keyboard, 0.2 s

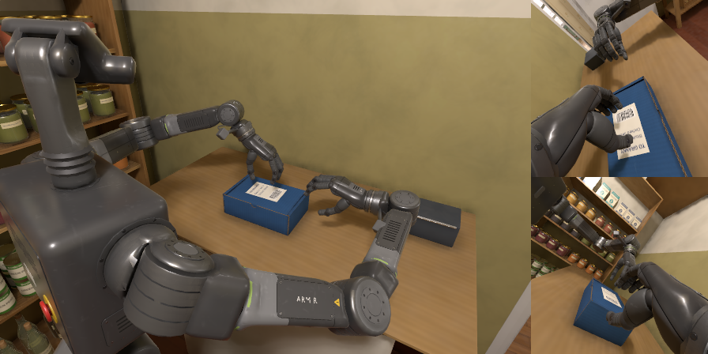R 143 471 699, -66 65 38, -56 -76 33, 52, tips 15 13 124, 21 80 126, 4 81 126, -12 80 121, -28 83 109. L -5 468 827, 1 100 1, -95 0 32, 51, tips 15 -14 125, 21 -80 125, 4 -80 125, -12 -81 122, -27 -83 109. Base. Camera 1469, 0 49 87, 100 -1 0

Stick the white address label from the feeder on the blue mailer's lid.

R> a1 r19 s12 L> a46 r7 w10
